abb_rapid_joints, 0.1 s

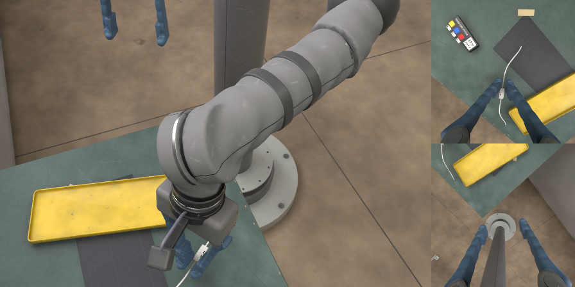R joints 101 35 -89 122 -119 111 -134, 422 -92 1045, 9 1 -100, 9 -100 0, 77. L joints 78 8 -74 41 -140 99 -17, 735 105 895, 13 -4 -99, -30 -95 0, 9. Camera 964 209 1505, -59 -17 -79, -28 96 0
T_ROB_R: MoveAbsJ [101.2,34.7,-88.9,121.5,-119.1,110.8,-134.2], vmax, fine, tool0;
T_ROB_R: g_MoveTo 77.4;
T_ROB_L: MoveAbsJ [78.4,8.0,-74.3,40.8,-140.4,99.0,-16.7], vmax, fine, tool0;
T_ROB_L: g_MoveTo 8.8;

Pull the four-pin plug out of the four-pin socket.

T_ROB_R: MoveAbsJ [100.7,29.5,-90.7,119.4,-126.6,106.8,-130.1], vmax, fine, tool0;
T_ROB_R: g_MoveTo 60.4;
T_ROB_L: MoveAbsJ [82.0,11.2,-75.9,50.5,-142.2,108.8,-2.9], vmax, fine, tool0;
T_ROB_L: g_MoveTo 0.0;
